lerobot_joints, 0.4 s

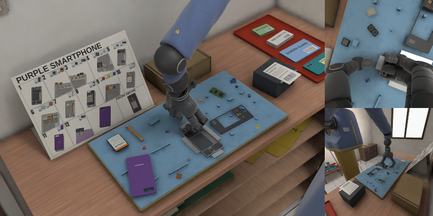R joints 106 6 -128 107 -67 -2 -1, 689 -22 34, 15 -25 -96, -98 -16 -11, 24, tips 0 -25 159, 15 23 160, -15 21 158. Torso joints 705. Camera -46 645 1034, 58 -45 -68, -67 -74 -8
{"j1.pos": 105.8, "j2.pos": 6.3, "j3.pos": -127.8, "j4.pos": 107.5, "j5.pos": -67.2, "j6.pos": -2.0, "j7.pos": -1.4, "grip.pos": 16, "thumb_x.pos": 0.0, "thumb_y.pos": -24.6, "thumb_z.pos": 158.9, "index_x.pos": 15.2, "index_y.pos": 23.1, "index_z.pos": 160.4, "middle_x.pos": -15.2, "middle_y.pos": 21.5, "middle_z.pos": 158.1, "t1.pos": 704.8}

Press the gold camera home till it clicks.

{"j1.pos": 103.6, "j2.pos": 5.8, "j3.pos": -128.8, "j4.pos": 105.9, "j5.pos": -66.6, "j6.pos": -3.5, "j7.pos": -1.8, "grip.pos": 17, "thumb_x.pos": 0.0, "thumb_y.pos": -24.6, "thumb_z.pos": 158.8, "index_x.pos": 15.2, "index_y.pos": 22.8, "index_z.pos": 160.3, "middle_x.pos": -15.2, "middle_y.pos": 21.7, "middle_z.pos": 159.2, "t1.pos": 703.9}
